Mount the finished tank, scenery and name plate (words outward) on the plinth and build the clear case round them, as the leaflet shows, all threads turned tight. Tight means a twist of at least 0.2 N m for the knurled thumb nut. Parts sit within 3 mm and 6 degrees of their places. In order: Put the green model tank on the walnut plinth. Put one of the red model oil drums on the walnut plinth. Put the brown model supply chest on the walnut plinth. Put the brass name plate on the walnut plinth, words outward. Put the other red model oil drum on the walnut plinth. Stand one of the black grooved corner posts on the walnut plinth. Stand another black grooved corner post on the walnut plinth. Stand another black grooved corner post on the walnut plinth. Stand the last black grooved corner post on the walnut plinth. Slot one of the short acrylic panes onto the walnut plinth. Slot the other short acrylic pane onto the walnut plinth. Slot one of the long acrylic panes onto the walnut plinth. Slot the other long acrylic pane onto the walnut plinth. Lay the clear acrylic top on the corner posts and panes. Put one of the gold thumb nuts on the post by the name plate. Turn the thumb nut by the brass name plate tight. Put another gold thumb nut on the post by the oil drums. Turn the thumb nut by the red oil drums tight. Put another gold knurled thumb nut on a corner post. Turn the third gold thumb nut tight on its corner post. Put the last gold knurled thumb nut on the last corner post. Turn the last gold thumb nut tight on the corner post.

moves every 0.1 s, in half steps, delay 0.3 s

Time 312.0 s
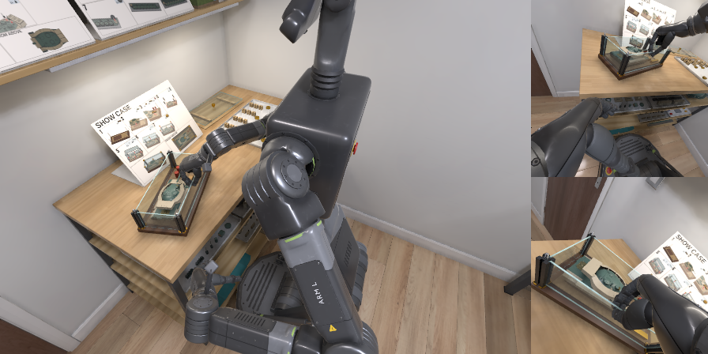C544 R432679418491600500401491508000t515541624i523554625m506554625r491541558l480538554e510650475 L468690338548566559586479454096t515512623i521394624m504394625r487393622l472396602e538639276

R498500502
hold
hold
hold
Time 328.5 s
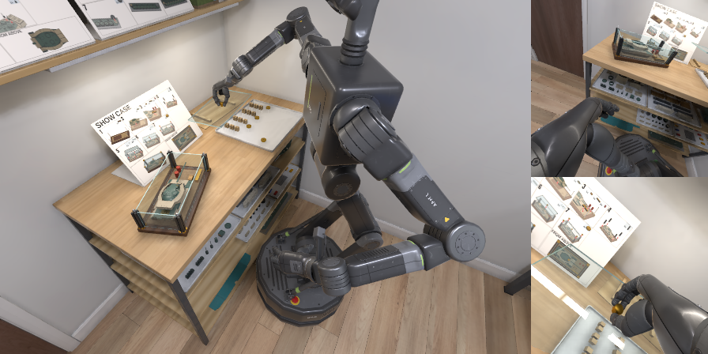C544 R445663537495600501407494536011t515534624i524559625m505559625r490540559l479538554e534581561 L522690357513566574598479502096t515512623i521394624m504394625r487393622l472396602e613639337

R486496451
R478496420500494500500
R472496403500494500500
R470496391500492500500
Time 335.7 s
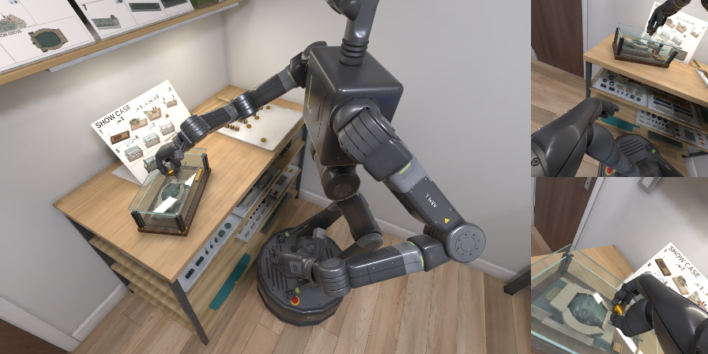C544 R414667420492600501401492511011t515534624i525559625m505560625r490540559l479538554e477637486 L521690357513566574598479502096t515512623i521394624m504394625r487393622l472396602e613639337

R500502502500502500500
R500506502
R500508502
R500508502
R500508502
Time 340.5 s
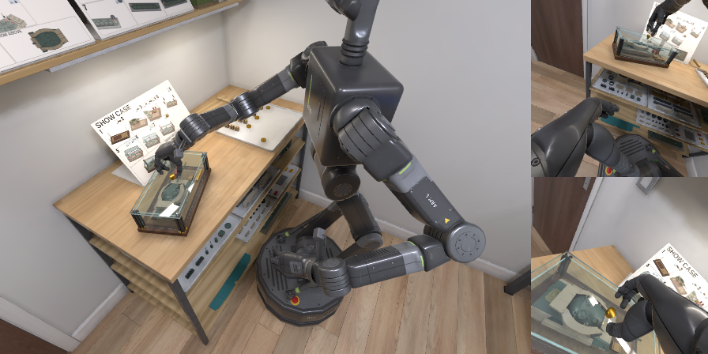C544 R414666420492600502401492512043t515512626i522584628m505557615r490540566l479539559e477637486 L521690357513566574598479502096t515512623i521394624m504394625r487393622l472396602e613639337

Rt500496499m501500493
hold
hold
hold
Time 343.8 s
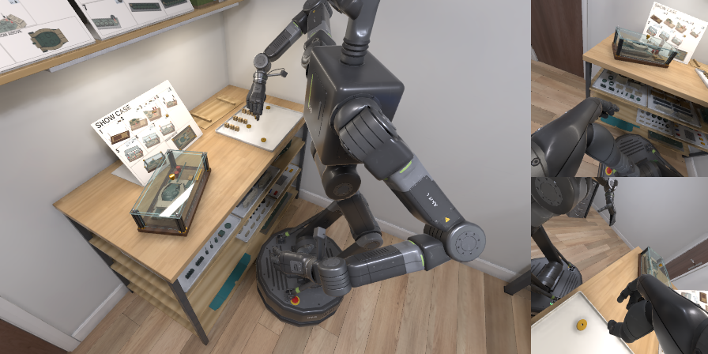C544 R493665514498600497480496402022t515521624i515572626m506544574r490540566l478540559e550569559 L522690357513566574598479502096t515512623i521394624m504394625r487393622l472396602e613639337

R500590500
R500566498
R500534498502500500500
hold
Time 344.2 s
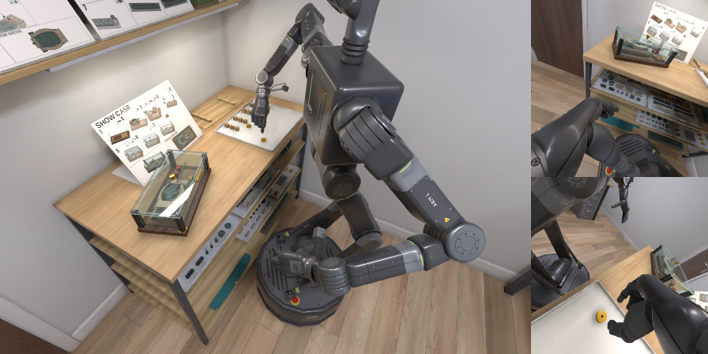C544 R496685516499600496485496401022t515521624i515572626m506544574r490540566l478540559e544578562 L521690357513566574598479502096t515512623i521394624m504394625r487393622l472396602e613639337

hold
hold
hold
hold
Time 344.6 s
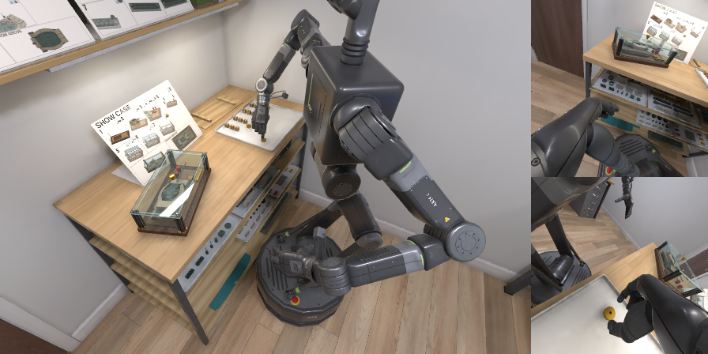C544 R497692516499600497485497401022t515521624i515572626m506544574r490540566l478540559e539584562 L522690357513566574598479502096t515512623i521394624m504394625r487393622l472396602e613639337

R498498496
R497498494
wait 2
R498498498
hold
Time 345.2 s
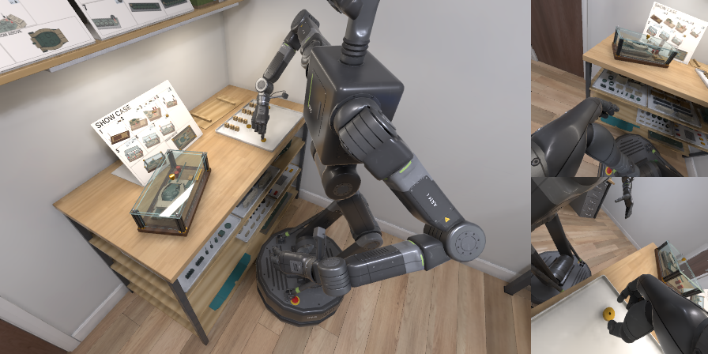C544 R496692515499600497485497401022t515521624i515572626m506544574r490540566l478540559e539584562 L522690357513566574598479502096t515512623i521394624m504394625r487393622l472396602e613639337

R498504498
R498518498
R500530498
R500534498
R498526500
R498512498
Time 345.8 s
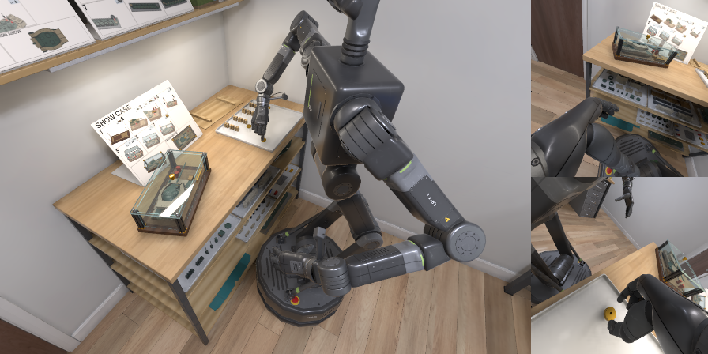C544 R496694515499600497485497401022t515521624i515572626m506544574r490540566l478540559e538585562 L522690357513566574598479502096t515512623i521394624m504394625r487393622l472396602e613639337

hold
hold
hold
Rt500502500i500498500
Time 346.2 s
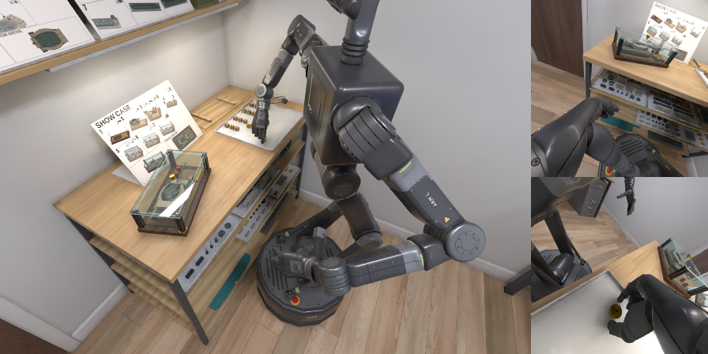C544 R496699515499600497485497401022t515521624i515572626m506544574r490540566l478540559e536589562 L522690357513566574598479502096t515512623i521394624m504394625r487393622l472396602e613639337

Rt500505500i500494500
Rt500505500
Rt500505500i500494500
Rt500504500i500494500
Rt500504500i501494500
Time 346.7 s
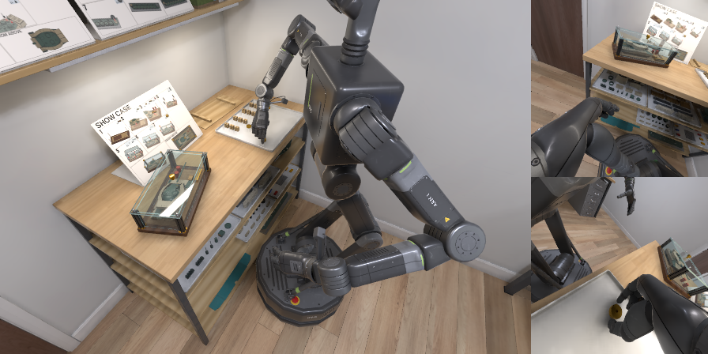C544 R496699515499600497485497401017t515524624i515569626m506544574r490540566l478540559e536589562 L522690357513566574598479502096t515512623i521394624m504394625r487393622l472396602e613639337

Rt500502499i500496499
Rt500509498i501491497m500500498r500500498l500500499
Rt501515496i502485495m500500497r500500497l501500497
Rt502518495i503484495m500500497
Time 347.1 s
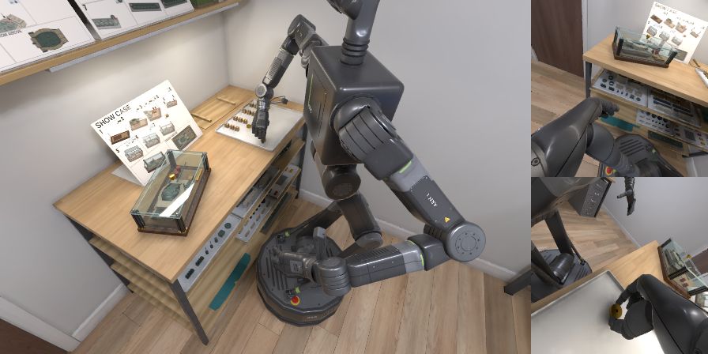C544 R496699515499600497485497401012t515527625i515565626m506544574r490540566l478540559e536589562 L522690357513566574598479502096t515512623i521394624m504394625r487393622l472396602e613639337

Rt502519494i503483494m500500497r500500497
Rm500500497r500500497l500500498
Rm500500497l500500498
Rt501517495m500500497r500500497l500500498
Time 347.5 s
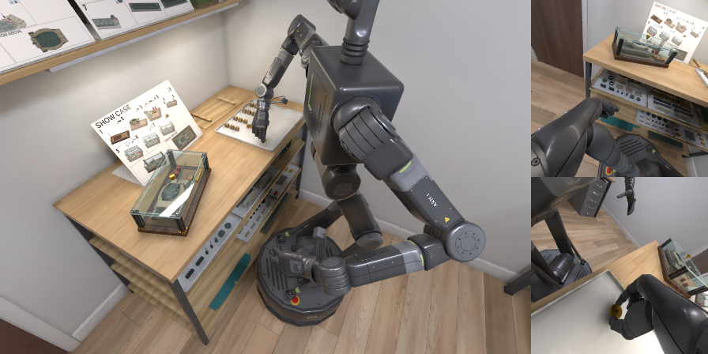C544 R496699515499600497485497401011t515528624i516563625m506544571r490540563l479540557e536589562 L522690357513566574598479502096t515512623i521394624m504394625r487393622l472396602e613639337

Rm500500497r500500497l500501498
hold
R498494498t502518495m500500497r500501498l500501498
R498486498
R498464500
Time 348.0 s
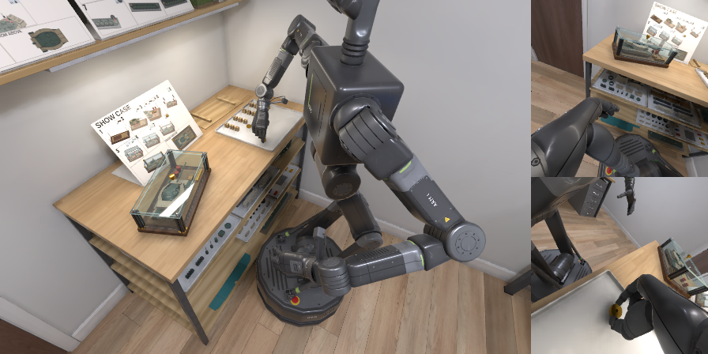C544 R496699515499600497485497401010t515528624i516563625m506544567r491540560l479540554e536589562 L522690357513566574598479502096t515512623i521394624m504394625r487393622l472396602e613639337

R498426498m500501498r499501499l500501499
R498396498
R500384498500500498500
R497386494r500501499
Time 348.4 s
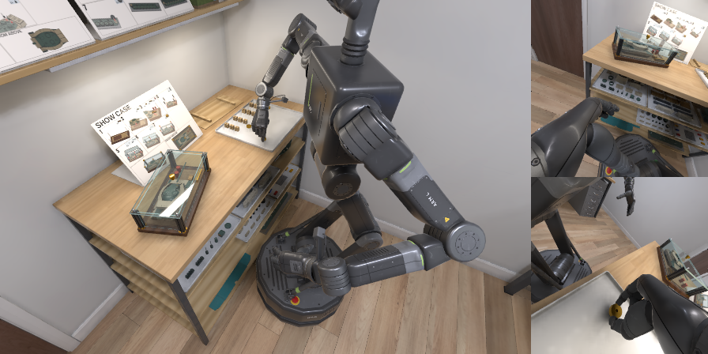C544 R496694515499600497485497401010t515528624i516563625m507544564r491541558l478541552e539584562 L522690357513566574598479502096t515512623i521394624m504394625r487393622l472396602e613639337

R488390487
R470406473
R445442450500498500500
R425474431
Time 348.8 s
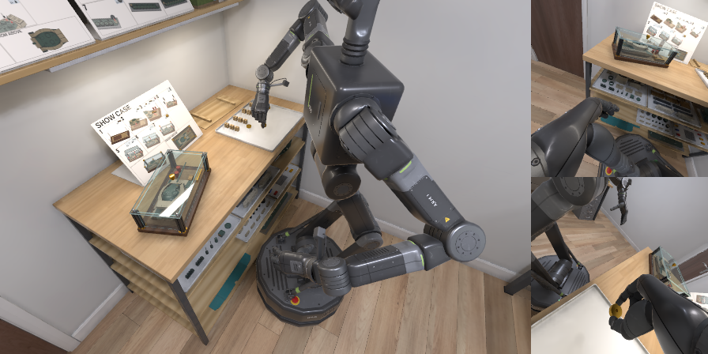C544 R496671515499600497485497401011t515528624i516563625m507545563r490542557l478542551e550571560 L522690357513566574598479502096t515512623i521394624m504394625r487393622l472396602e613639337

R415494420498498500500
R413498420498498500500
R415498418
R415498420
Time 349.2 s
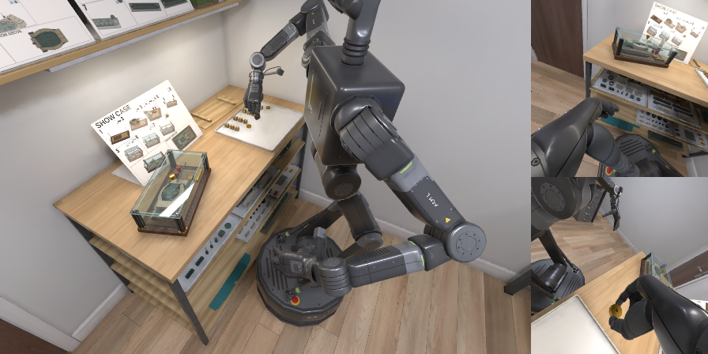C544 R485661505499600497486497401011t515528624i516563625m507545563r490542556l478542551e542577561 L522690357513566574598479502096t515512623i521394624m504394625r487393622l472396602e613639337

R415498418500498502500
R415498418
R413498418
R415498420
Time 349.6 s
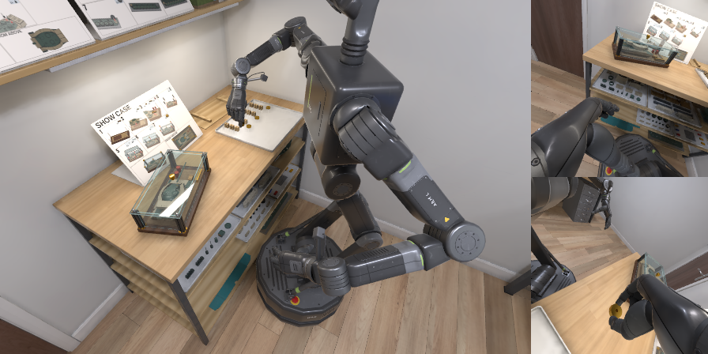C544 R470661491500600497487496401011t515528624i516563625m507545563r490542556l478542551e529592561 L521690357513566574598479502096t515512623i521394624m504394625r487393622l472396602e613639337

R415498420500498502500
R415500420
R418504422500498502500
R429514432
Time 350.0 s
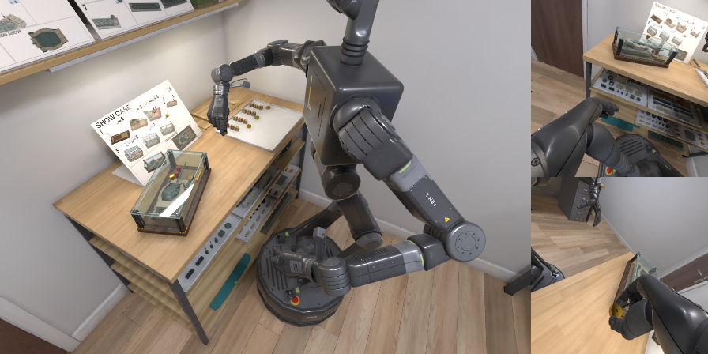C544 R454661475499600497488497401011t515528624i516563625m507545563r490542556l478542551e510611552 L521690357513566574598479502096t515512623i521394624m504394625r487393622l472396602e613639337

R459534461
R484542486
R498528500
hold
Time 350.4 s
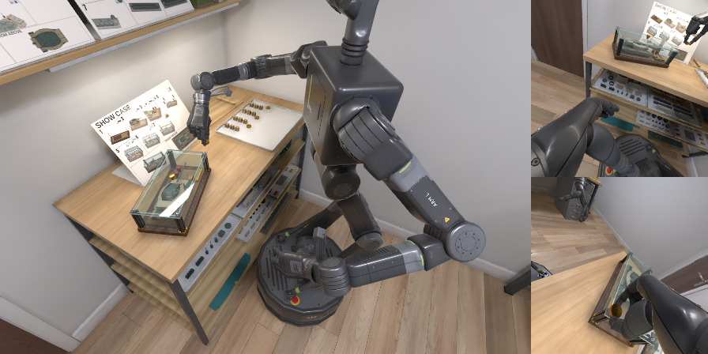C544 R438662459499600497490497401011t515528624i516563625m507545563r490542556l478542551e493620537 L522690357513566574598479502096t515512623i521394624m504394625r487393622l472396602e613639337

hold
hold
hold
R498502498
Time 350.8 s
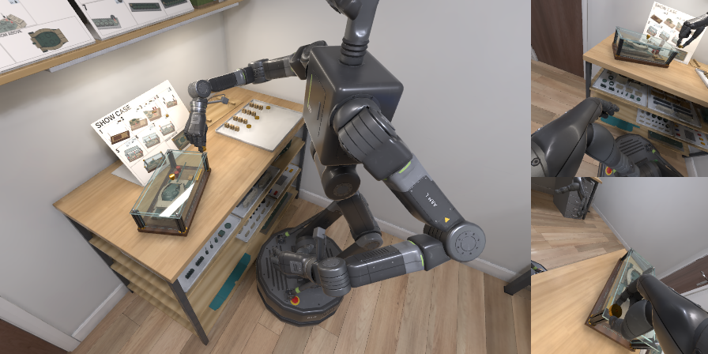C544 R436668458498600497489497401011t515528624i516563625m507545563r490542556l478542551e492622535 L522690357513566574598479502096t515512623i521394624m504394625r487393622l472396602e613639337

R500506498
R500508498
R500508498
R500508500
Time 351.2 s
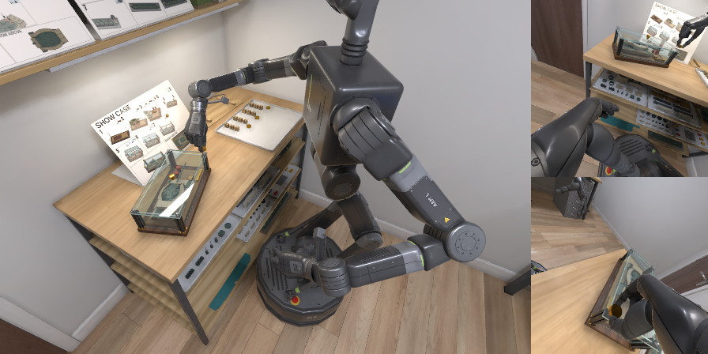C544 R436668457498600497489497401011t515528624i516563625m507545563r490542556l478542551e492622535 L521690357513566574598479502096t515512623i521394624m504394625r487393622l472396602e613639337

R500508500
R498508500
R498508500
R498506500
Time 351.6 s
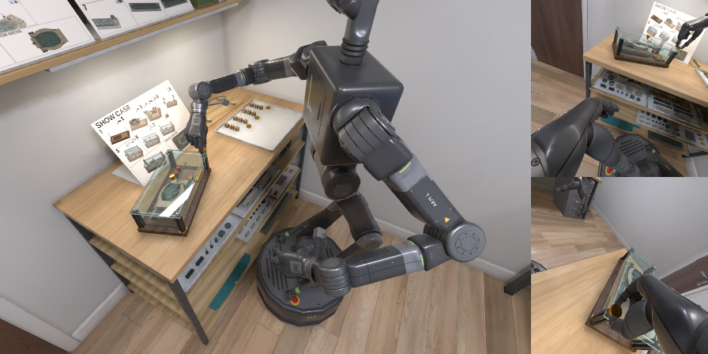C544 R436670457498600497489497401011t515528624i516563625m507545563r490542556l478542551e493623535 L521690357513566574598479502096t515512623i521394624m504394625r487393622l472396602e613639337

hold
hold
Rt501510497i502490497m500500501r500500501l500500501
Rt500497500i500503500m500500502r500499502
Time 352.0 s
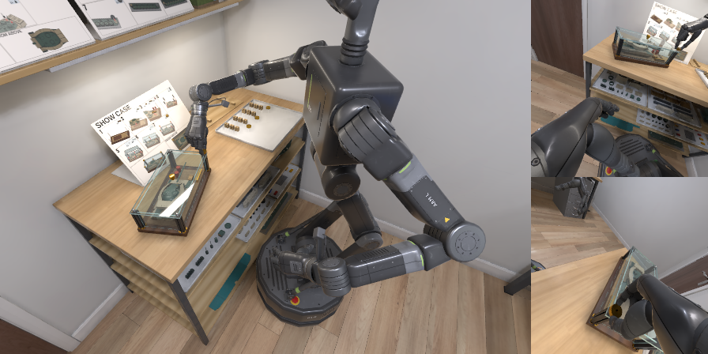C544 R436671457498600497489497401011t515528624i515563625m507545563r490542556l478542551e493624535 L521690357513566574598479502096t515512623i521394624m504394625r487393622l472396602e613639337

Rt499495500i501505500m500500503l500499502
Rt494497500i505503500r500499502
Rt488501500i511499500m500500502r500500502l501499502
Rt486506500i514494500m500500502r500500502
Rt489508500i510492500r500500502l501500502
Rt497509500i503491499m500500502
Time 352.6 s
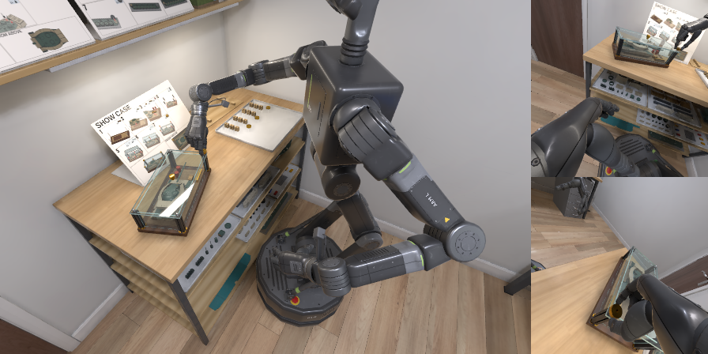C544 R436671457498600497489497401017t514524624i517567625m507545566r490541558l478541553e493624535 L522690357513566574598479502096t515512623i521394624m504394625r487393622l472396602e613639337

Rt506512499i495488497r500500501
Rt511515498i492486495r500500501
Rt513510499i493489496
Rt513509499l500500501
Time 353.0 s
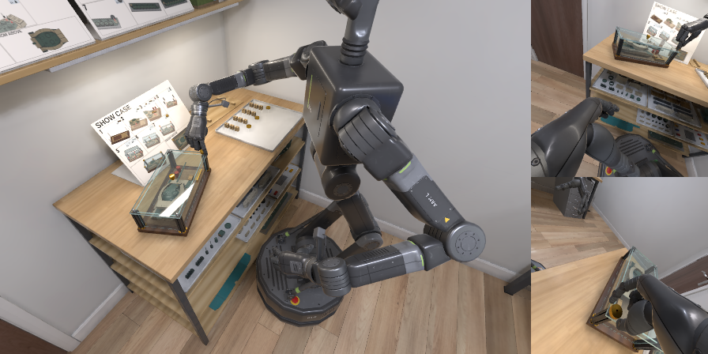C544 R436671457498600497489497401006t500531624i531559625m507545568r490541561l479541555e493624535 L522690357513566574598479502096t515512623i521394624m504394625r487393622l472396602e613639337

Rt513509498i494489496m500500501
Rt514511497i494489495
Ri493488494
Rt514513496
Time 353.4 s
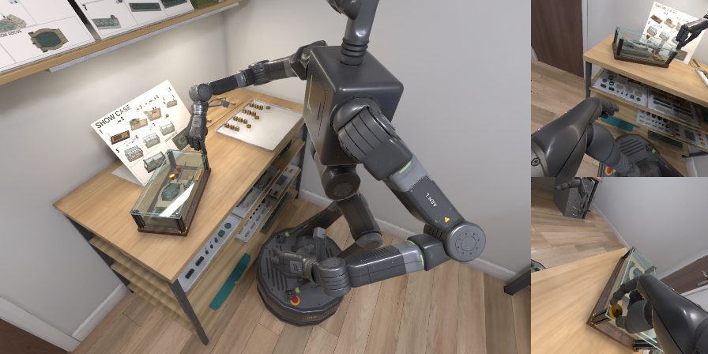C544 R436671457498600497489497401004t503533625i527558625m507545569r490541562l479541556e493624535 L522690357513566574598479502096t515512623i521394624m504394625r487393622l472396602e613639337

Rt513515495i495487495
Ri496485495r500500501
Rt510517495
Rt504500500i497501500
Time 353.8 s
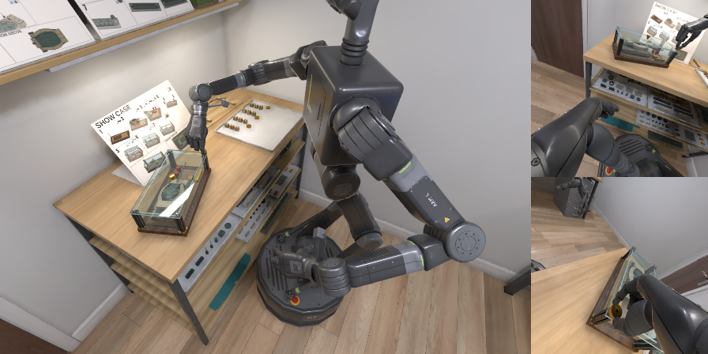C544 R436671457498600497490497401009t508529625i522562625m507545569r490541562l479541556e493624534 L521690357513566574598479502096t515512623i521394624m504394625r487393622l472396602e613639337

Rt502497500i499503500
Rt501496500i500504500
Rt497497499i502503499
Rt490500499i509500499
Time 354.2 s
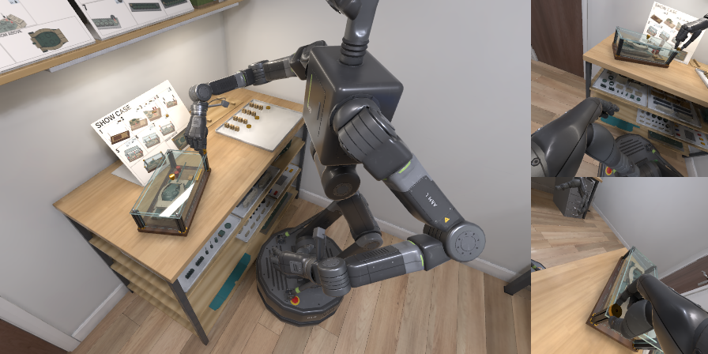C544 R435671457498600497490497401011t516528625i515564626m507545569r490541563l479541556e493624534 L521690357513566574598479502096t515512623i521394624m504394625r487393622l472396602e613639337

Rt485504500i514496500
Rt485507500i514493500
Rt493509500i507492500
Rt502512499i498489498
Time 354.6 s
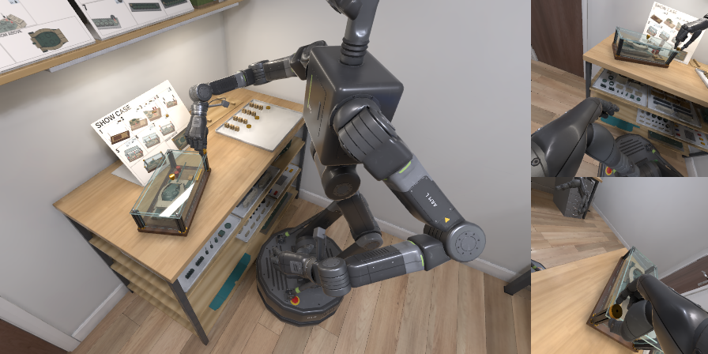C544 R436671457498600497489497401017t513524624i518567625m507545569r490541563l479541556e493624535 L522690357513566574598479502096t515512623i521394624m504394625r487393622l472396602e613639337

Rt510514498i492486496
Rt511514498i492486495
Rt513509499i494489496
Rt513509499i494489496
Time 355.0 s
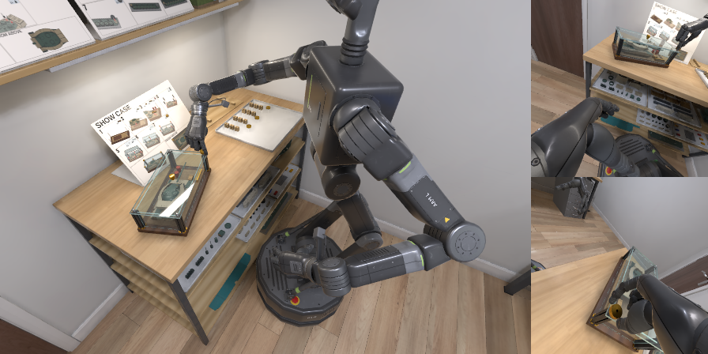C544 R436671457498600497489497401003t500533624i530558625m507545569r490541563l479541556e493624535 L522690357513566574598479502096t515512623i521394624m504394625r487393622l472396602e613639337

Rt514510498
Rt514511497i493489495
Rt514513496
Rt514514495i494487494
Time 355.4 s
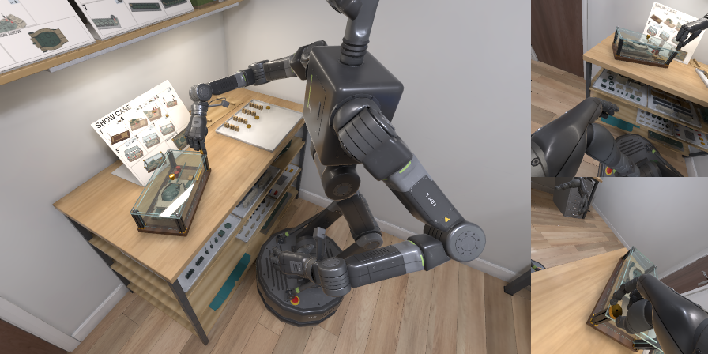C544 R436671457498600497489497401004t503532625i527558625m507545569r490541563l479541556e493624535 L522690357513566574598479502096t515512623i521394624m504394625r487393622l472396602e613639337

Ri495486495
R500500500t510517495
Rt508517495
Rt502498499i498502499
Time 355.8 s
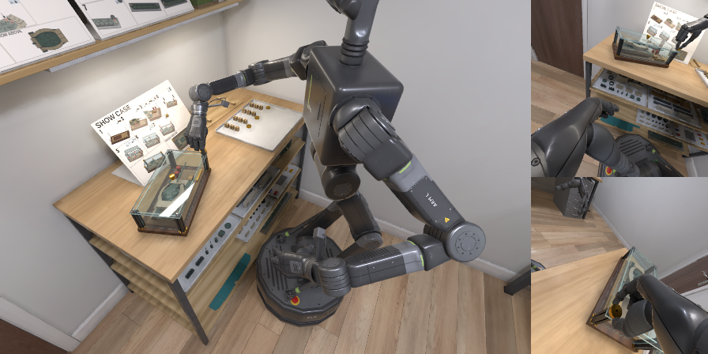C544 R436671457498600497490497401010t510529625i522562626m507545569r490541563l479541556e493624534 L522690357513566574598479502096t515512623i521394624m504394625r487393622l472396602e613639337

Rt502496499i499505499
Rt500496500
Rt493498500i506502500
Rt486502500i512498500
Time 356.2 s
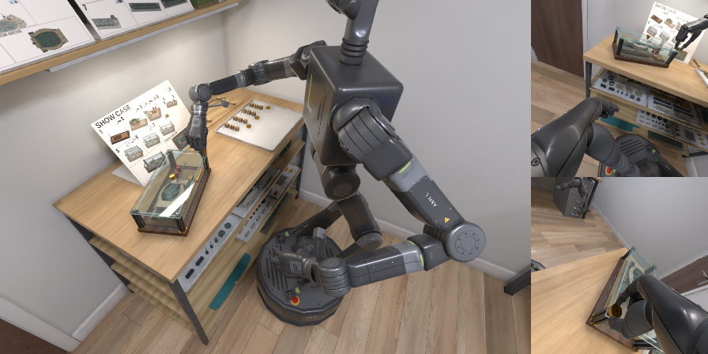C544 R436671457498600497489497401012t516527625i516564626m507545569r490541563l479541556e493624535 L521690357513566574598479502096t515512623i521394624m504394625r487393622l472396602e613639337

Rt484507500i515493500
Rt489509500i510492500
Rt499510500i502490499
Rt508513499i495487497
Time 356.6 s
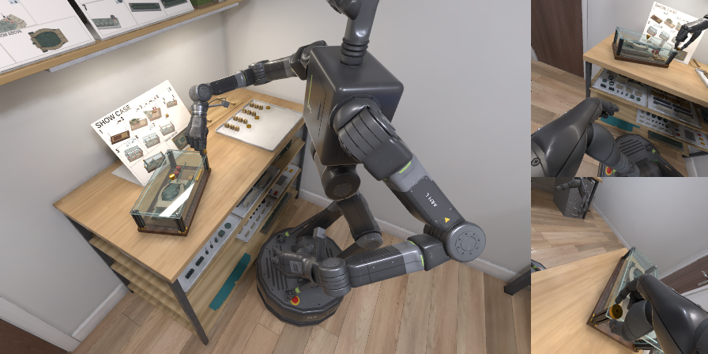C544 R436671457498600497489497401017t510524624i521567625m507545569r490541563l479541556e493624535 L522690357513566574598479502096t515512623i521394624m504394625r487393622l472396602e613639337

Rt512514498i492485495
Rt513510499i493489496
Rt513509499
Rt513510498i493490496
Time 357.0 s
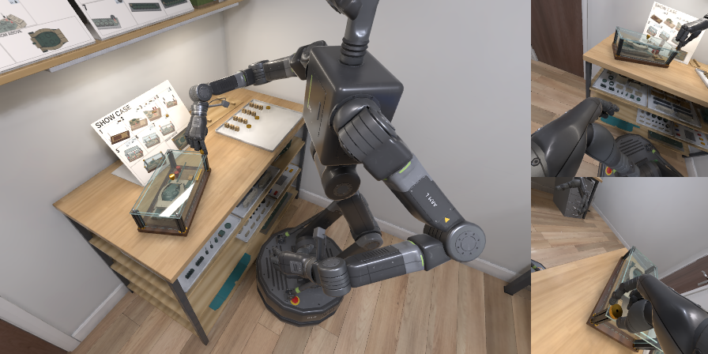C544 R436671457498600497489497401002t501533625i530557625m507545569r490541563l479541556e493624535 L522690357513566574598479502096t515512623i521394624m504394625r487393622l472396602e613639337

Rt513511497i493489495
Rt513513496
Rt513514495i494487494
Rt512516495
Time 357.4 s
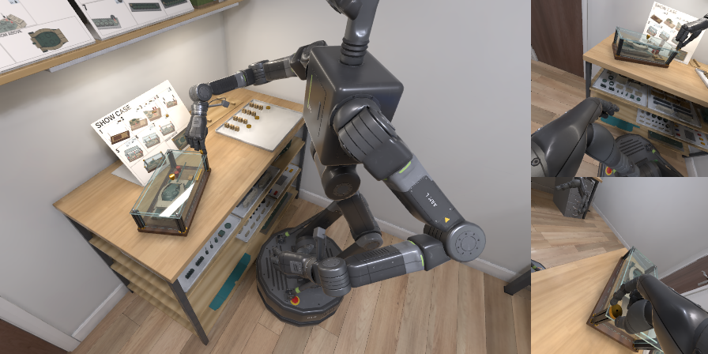C544 R436671457498600497489497401005t504531625i527558625m507545569r490541563l479541556e493624535 L522690357513566574598479502096t515512623i521394624m504394625r487393622l472396602e613639337

Rt511517495i496485495
Rt509517495i499485495
Rt503500499i498501500
Rt501496499i499504500
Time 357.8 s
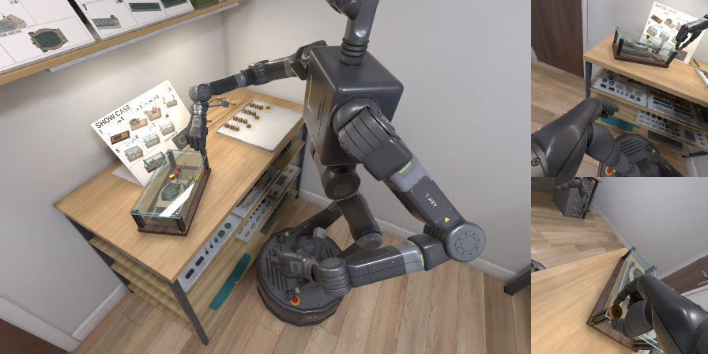C544 R436671457498600497490497401011t512528625i519562626m507545569r490541563l479541556e493624535 L521690357513566574598479502096t515512623i521394624m504394625r487393622l472396602e613639337

Ri499504500
Rt496497500i504503500
Rt489501500i510500499
Rt484505500i515495499
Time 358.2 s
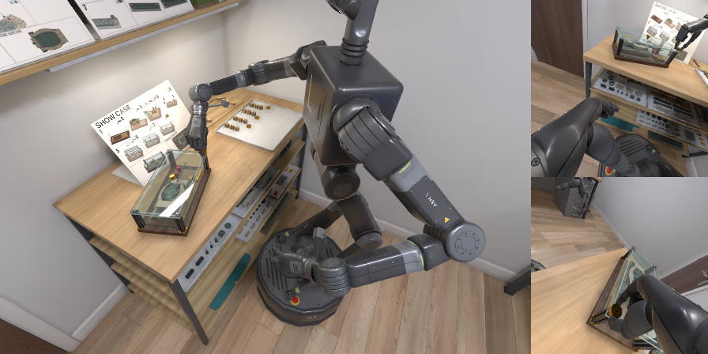C544 R436671457498600497490497401014t516526624i515565626m507545569r490541563l479541556e493624535 L521690357513566574598479502096t515512623i521394624m504394625r487393622l472396602e613639337

Rt486508500i513493500
Rt494509500i505491500
Rt505512499i497488498
Rt511515498i492485495
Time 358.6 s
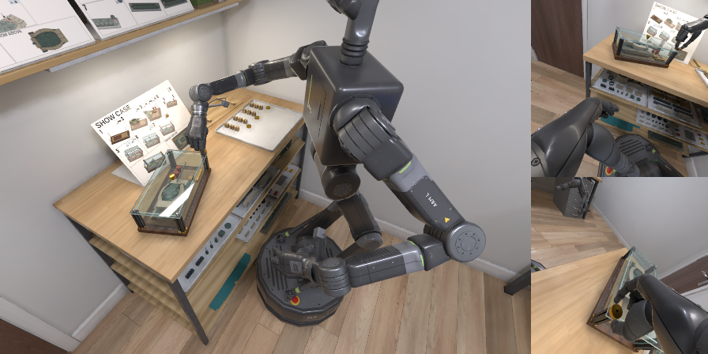C544 R436671457498600497489497401015t506525624i525566625m507545569r490541563l479541556e493624535 L522690357513566574598479502096t515512623i521394624m504394625r487393622l472396602e613639337

Rt514510499i493489496
hold
Ri494489496
Rt513511497i494489495
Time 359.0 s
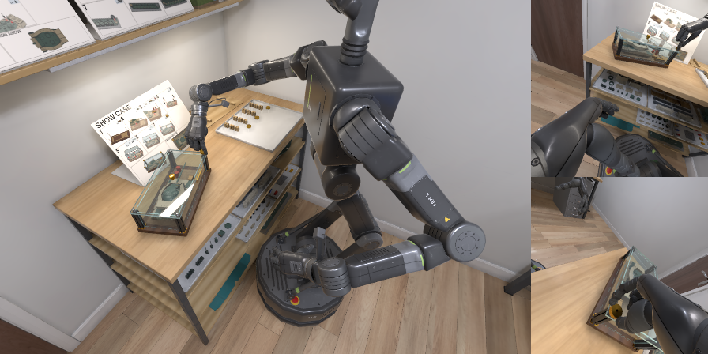C544 R436671457498600497489497401002t501534624i529557625m507545569r490541563l479541556e493624535 L522690357513566574598479502096t515512623i521394624m504394625r487393622l472396602e613639337

Rt513512496i493489494
Rt514513495i493488494
Rt513515495i494487494
Rt512516495i496486495
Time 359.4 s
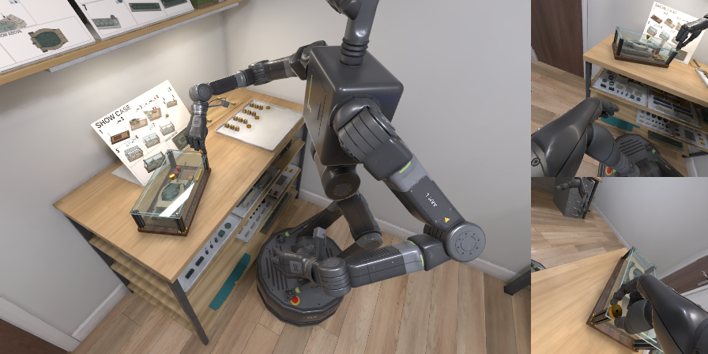C544 R436671457498600497489497401006t505531625i526559626m507545569r490541563l479541556e493624535 L522690357513566574598479502096t515512623i521394624m504394625r487393622l472396602e613639337

hold
Rt504500499i498500500
Rt502498500i498503500
Rt502496500i499504500
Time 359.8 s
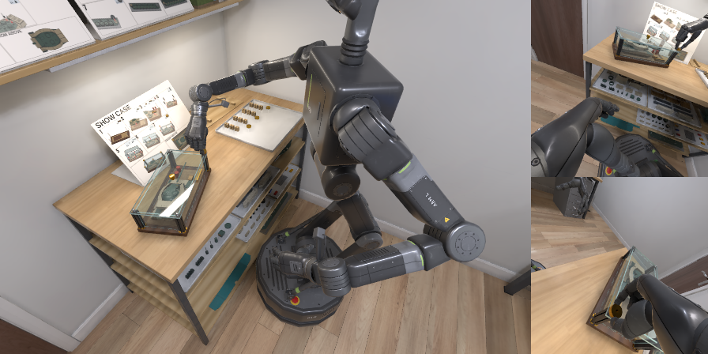C544 R436671457498600497490497401011t513528625i518563625m507545569r490541563l479541556e493624535 L521690357513566574598479502096t515512623i521394624m504394625r487393622l472396602e613639337

Rt498497500i501503500
Rt491499500i507501500
Rt485503500i513497500
Rt485507500i515493500
